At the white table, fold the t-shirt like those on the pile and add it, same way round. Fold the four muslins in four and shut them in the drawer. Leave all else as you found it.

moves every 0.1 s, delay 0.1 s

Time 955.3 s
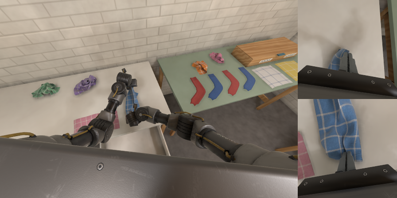C557 R479700334493593537598499519002e549622293 L471673392506588547600491504002e447634292 E506557

R502505501499500500495
hold
R502504500
hold
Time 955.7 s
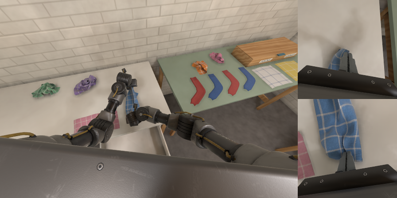C557 R479700334493593537598500519002e550622293 L471673392506588547600491504002e447634292 E506557

R502505500
hold
hold
hold
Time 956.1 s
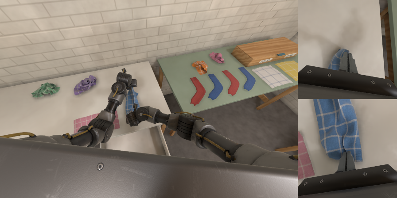C557 R479700334493593537598500519002e550622293 L471673392506588547600491504002e447634292 E506557

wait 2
Re500503496
Re502509489
Re503514484
Re503515483
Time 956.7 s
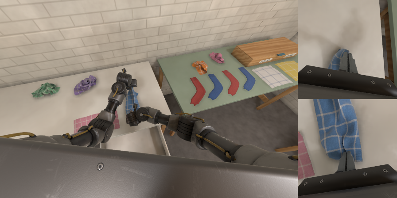C557 R479700334493593537598500519002e550625290 L471673392506588547600491504002e447634292 E506557

Re502513483
R502502500e503510486 L500499500499500500500
R503498500501500500500e505507492 L499498500499499500500
R503492499501499501500e509504496 L499496500499498500500
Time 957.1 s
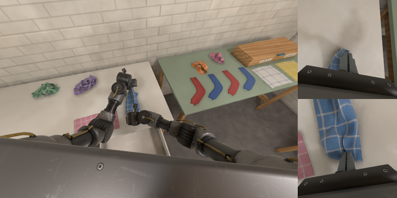C557 R479700334493593537598500519002e551629285 L471673392506588547600492504002e447634292 E506557

R503485498501498503500 L499494500498497500500
R502481497500498503500 L498493499497496500500
R502480496500498503500 L497492497497495500500
R501478496501498503500 L496492497498496500500
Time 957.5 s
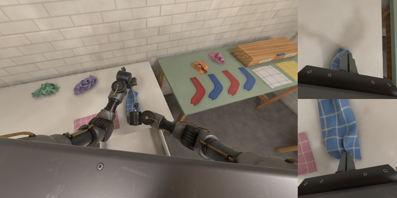C557 R480694333489592537598503522002e556631282 L470671392503590544599492509002e447633294 E506557

R501479494501499503500 L496492498498496501500
R500479493501499504500 L496491497498496501500
R499479492502499504500 L495491496498497502500
R499480490502499503500 L494491494498498502500
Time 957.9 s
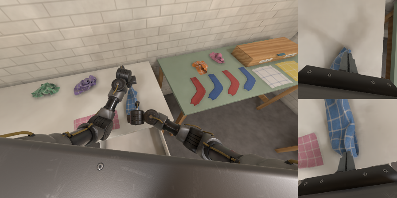C557 R481684330483591538597508524002e560634278 L468667390500591541599493515002e445632295 E506557

R499481489502499503500 L493491494498498502500
R498481488501499504500 L493492493498497502500
R497481487501499503500 L493492492498497502500
R497481487501500503500 L493492492498498502500
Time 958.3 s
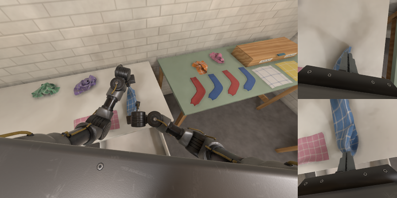C557 R480676325478589540596512525002e561637274 L466663388496592539598496519002e442632296 E506557

R497481487502500504500 L493492492497498502500
R497482488501500504500 L492493492497498502500
R497482488501500503500 L492493491498498503500
R496482487500500503500 L492493490498498504500
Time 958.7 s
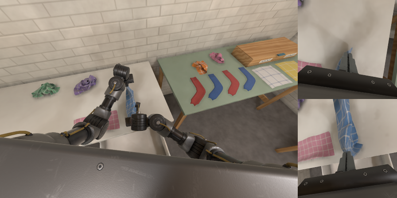C557 R479669321474587542595516526002e561638270 L463660385493593536598499522002e440632296 E506557

R495482486500500503500 L492493489498498504500
R494483487500500504500 L492493489498498503500
R495484488501500503500 L493495489498498503500
R496487489501500503500 L495496491498499503500
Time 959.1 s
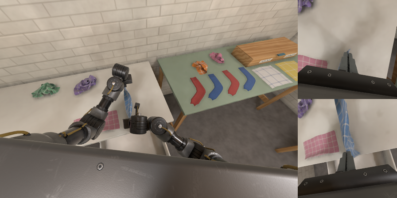C557 R477662315470586542594521526002e559640264 L460658381487593533597505524002e436632296 E506557

R497490492 L495497493498499502500
R497493494 L496497496
R498497497500500501500 L499499498
hold
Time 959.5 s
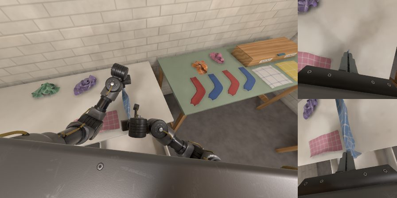C557 R476657312468584543594523526002e557641261 L457656377484594531596508526002e433631296 E506557

hold
hold
hold
hold
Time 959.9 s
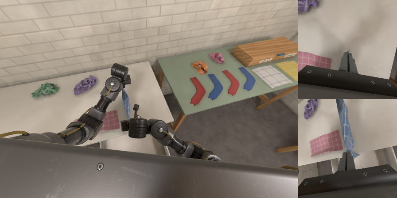C557 R476657312467584543594523526002e557641262 L457656377484594530596508526002e433631296 E506557

hold
hold
hold
hold
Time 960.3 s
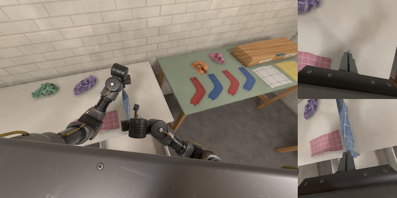C557 R476657312467584543594523526002e558641262 L457656377484594531596508526002e433631296 E506557

hold
hold
hold
hold
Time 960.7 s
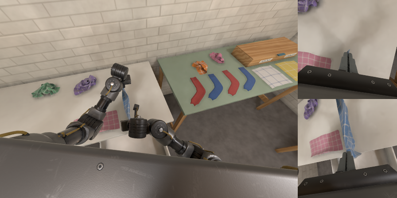C557 R476657312467584543594523526002e558641262 L457656377484594531596508526002e433631296 E506557

hold
hold
hold
hold
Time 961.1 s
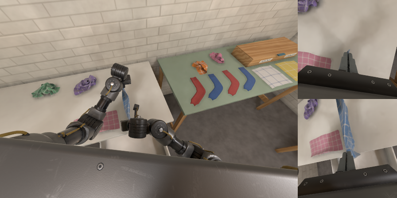C557 R476657312467584543594523526002e557641262 L457656377484594531596508526002e433631296 E506557

hold
hold
hold
hold
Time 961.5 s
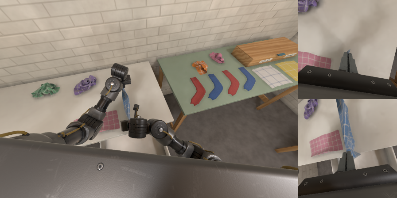C557 R476657312467584543594523526002e557641262 L457656377484594531596508526002e433631296 E506557

hold
hold
hold
R494500497499500501500e502499504 L493500498500500501500
R487500495499500502500e500498507 L486500496
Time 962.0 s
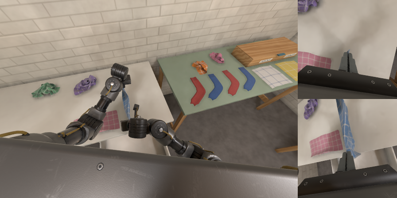C557 R475657311467584543594524526002e558641262 L457656377484594531596508526002e433632296 E506557

R480500493499500504500 L479500494500500502500
R477500492499500505500 L476500494
R478501491499500506500 L478501494499499502500
R481501492499500506500 L481502495499499502500
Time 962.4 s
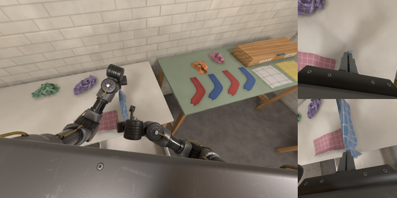C557 R467657308463583541592529525002e556639266 L449656375482593530596511526002e428633293 E506557

R487501495498500506500 L487502497500500503500
R493502496498500506500 L492503498500500503500
R499506498498500505500 L498506499500500503500
R505509501498499503500 L504510501501500502500
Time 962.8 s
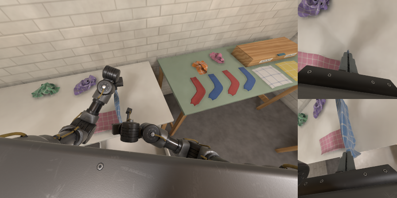C557 R462658306456581540590537524002e557639266 L444657374478593530595514526002e425633292 E506557

R510513503498499502500 L511515503501500502500
R514516503498499501500 L514518503501500502500
R516517504498499501500 L516517504502501502500
R516515504498500502500 L515514504502501502500
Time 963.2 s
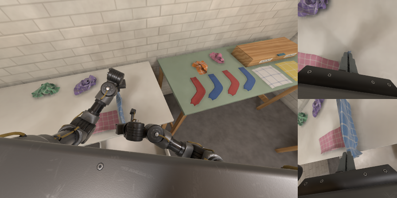C557 R466663307454581537589540524002e560641261 L447663375475592531595517526002e425632292 E506557

R516512504498500502500 L515512504502500502500
R516511504 L516511504502500502500
R516510504499500502500 L517511504502501502500
R517511504499500502500 L517510505502501502500
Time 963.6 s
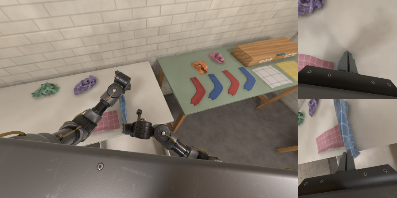C557 R473669309452580534587543524002e565644254 L454669377472590534594520526002e426631295 E506557

R516511504499499502500e505504485 L517510504
R516511504499499502500e505503488 L516511504501500501500
R515512504499500501500 L515512504502501502500
R515513504499500501500 L515512504
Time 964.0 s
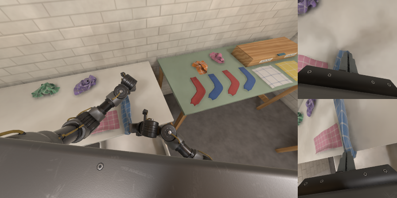C557 R479673311449580533586545524002e567645250 L460673378470589535594521526002e429630298 E506557

R515513504499500501500 L515513504501500501500
R515513504499500502500 L515513504501500501500
R515513504 L514513503501501502500
R514513504499500502500 L515513503502501501500
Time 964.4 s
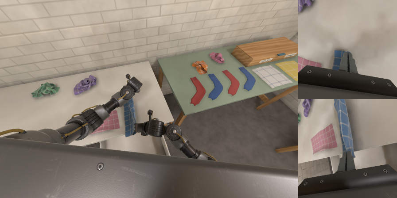C557 R486679313447579532585547523002e573645248 L467679380468587537594523526002e435628301 E506557

R514513504 L514513504502500501500
R514514503499499501500 L514514504502500501500
R514514503499499502500 L514513504501501502500
R515514504498500502500 L514513503501501502500
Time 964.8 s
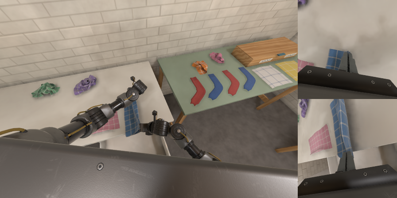C557 R492685314446578530584549523002e578645248 L473685382466585540593525526002e442627303 E506557

R514513503498500502500 L514513503502501502500
R514513503 L514514503
R514514503499499502500 L514513504502501502500
R513514504 L514513504502501502500
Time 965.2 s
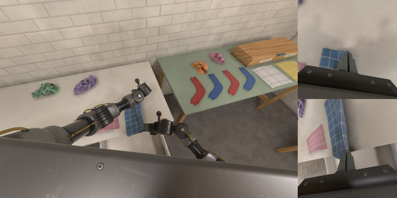C557 R498691316444578528583552522002e582644248 L479691383465584542593526526002e450625305 E506557

R513513504498500502500 L513513503502501502500
R512512503498500502500 L512512503502501502500
R509509502499499502500 L509509502502501502500
R507506502499499502500 L507507501502500502500
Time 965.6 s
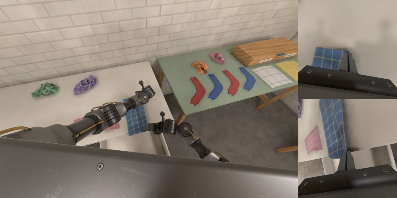C557 R502695317441577526581554521002e584644248 L483695385463581544592529525002e457623306 E506557

R504503501 L503503501501500501500
hold
L499500500
hold
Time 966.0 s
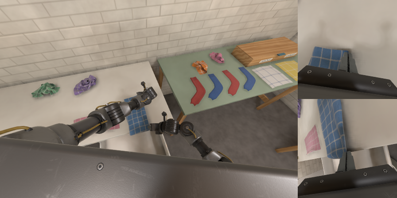C557 R504697318440576525580556522002e585643249 L485697385461580546592530525002e461621306 E506557

L500500500
hold
hold
hold
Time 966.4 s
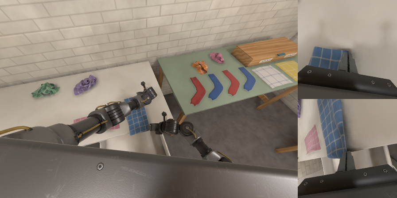C557 R504697318440576525580556522002e585643249 L485697385461580546592530525002e461621306 E506557

R501500500500500503500 L501500500
R502500501499500505512 L502500501500500501512
R503499501 L503499501
R503499501500500500500 L504499501501501499500
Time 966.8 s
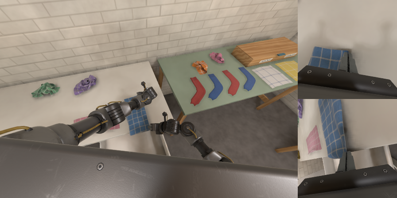C557 R505697318437574525578559521003e586643249 L486697386461580546592531525002e463620307 E506557

R503500500501500498500 L502500500
R502500500501500497500 L501500500502500498500
R502500501501500496500 L503500500503500497500
R504500502502500495500 L505501501503500496500
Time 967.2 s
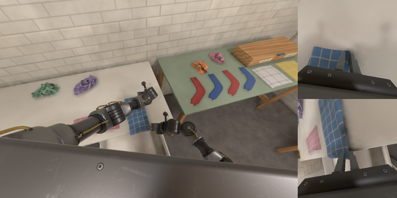C557 R506697318439575525579557522014e587643249 L487697386463580548593528526014e462622306 E506557

R507500502502500493500 L507502502503501495500
R509501502502500491500 L509502502504501493500
R511501503503501489500 L511502502506501492500
R512501503503500489500 L512501503506500492500
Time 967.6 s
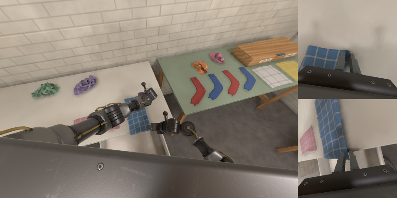C557 R509697319448580528585547523014e587643249 L490698386470580552595519526014e460624304 E506557

R511499502502500491500 L511499503505500493500
R509496502502500494500 L509496502503501495500
R506492500501500496500 L505492501502501497500
R504487499501500498500 L503487499
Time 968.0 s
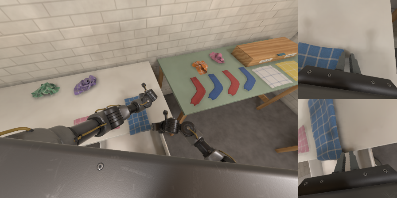C557 R513697320457585531590536525014e588643250 L494697387477579557596509526014e458625303 E506557

R503483499501500498500 L498482494500501498500
R504482498502499498504 L494478490499502497503
R505483499503499498500 L488476486498504497500
R507485498503499498507 L484475482497506496506
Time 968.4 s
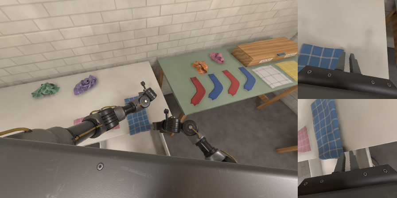C557 R515690319459585533591533526017e589643250 L493689385481580557597505524016e447628301 E506557

R508486498504498498500 L481476479496507496500
R508486498504498499503 L479477476496507495503
R508487498504498499500 L479480475496507495500
R508487498504498498500 L478484474495507496500
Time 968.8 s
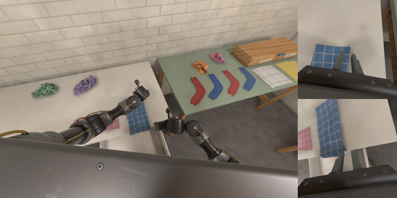C557 R518684319460585536591530530024e592642249 L487680377491583555599501515023e435633294 E506557

R507488498503498497500 L477489474495509499500
R507489498503498497500e507497503 L476494472495511502503
R507491498 L475496471495513504500
R506492498502499498503 L475496469495513505500
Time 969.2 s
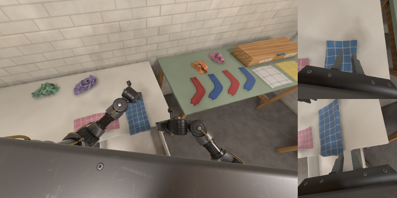C557 R521679318463584539591525534024e596641249 L476675364500587549600500500026e428641275 E506557

R506491498502499497500 L474496468494513505500
R506491497502498497500 L474497467494513505500
R506492498502498497500 L473498466494514505500
R506493498502499497500 L474498467495514505504
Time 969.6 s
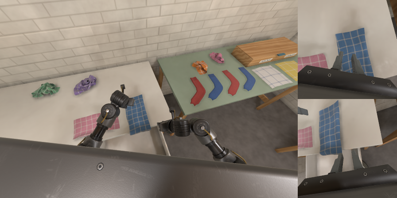C557 R524675317465584541591520536027e597641250 L465673351503591541598506480026e435645257 E506557

R505493498502499497500 L474498467495513505500e534503467
R505494497502499497500 L473498468494513505500e535500472
R504495498501499497500e504497508 L474499470494513505500e531498479
R504495498501498498500e506496512 L475500471494513505500e525497484
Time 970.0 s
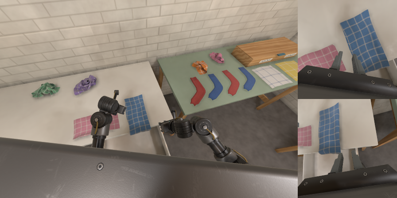C557 R526673316468584543591516538027e597640251 L455672338504594535592509463030e447646247 E506557

R504495498501498498500e507495513 L475500473494514505500e517498488
R504496498501499498500e508495511 L476500476495514505503e505499489
R503496498501499498500e508495511 L476501478495514504500e495500489
R502496498501499499500e507495510 L476502478495514504500e495501490
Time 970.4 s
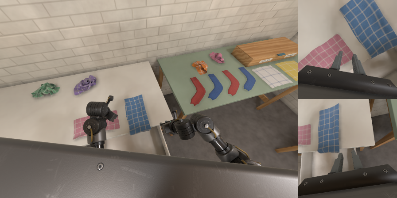C557 R527671315469584544591512540027e600638256 L444672327504596526582512444030e455645240 E506557

R502497498501500499500e507495510 L476503479496514504500e500500492
R503497499501500499500e508494510 L477505480496515503500e498500492
R503497499501499499500e507494510 L478506480496514503500e496500493
R503497499501499499500e507494509 L478506481496514504500
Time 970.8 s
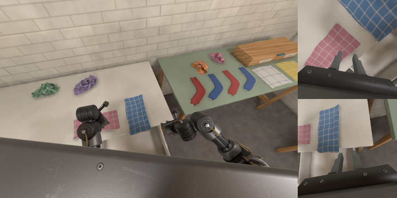C557 R529669314470584545591510541027e603636260 L434674318504598519568512428033e454645237 E506557

R502497498501500499500e507494509 L478507481496514504500
R502497498501500499500e507494509 L477508482496515504503
R502498499501499499500e506495509 L478510483495515503500
R502498499e506495508 L478510484495514503500
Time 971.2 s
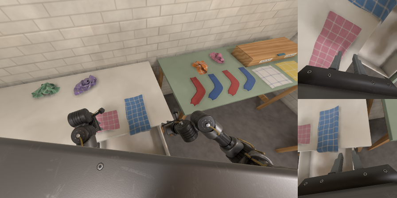C557 R530668314471584546591508542027e606634264 L425677310502599513551510415033e453645234 E506557

R501499499501500499500e506495507 L479510486496513504500
R501499499501500499500e506495507 L481509488497512504500
Re505495507 L485508491498510503500
R500499499500499500500 L490506493498507501500
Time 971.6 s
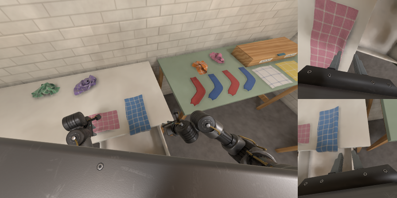C557 R530667313472583547590506542027e608631267 L416681304500600507533507406036e451645233 E506557

Re503497503 L495503496498504501500
L498501499
hold
R500500500
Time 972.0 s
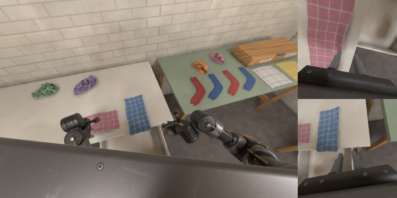C557 R530667313472583547590506543027e609630268 L414682302498600505526505404036e450645232 E506557

hold
L500501501
L500503503
L499506506
L498509508499500499500
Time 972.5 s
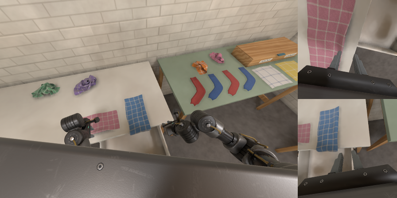C557 R530667313472583547590506543027e609630268 L413683303498600505527505404036e449645232 E506557

L498512509
L498513510498500500500
L498514508498500500500
L498515507498500499500
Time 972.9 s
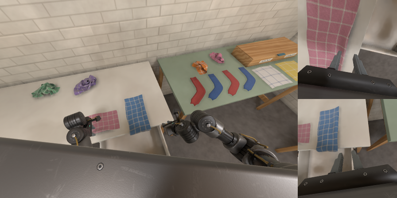C557 R530667313472583547590506543027e609630268 L413688306499600503527503404036e447645236 E506557

L499515505
L499515504499500500500
L500515503
L500514502
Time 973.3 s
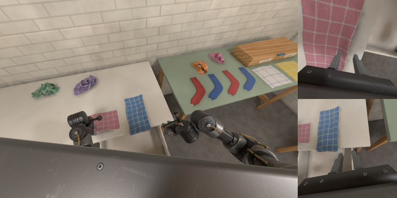C557 R530667313472583547590506543027e609630268 L412694308500600501527501404036e445646238 E506557

L500512501
L500510500
L500507500
hold
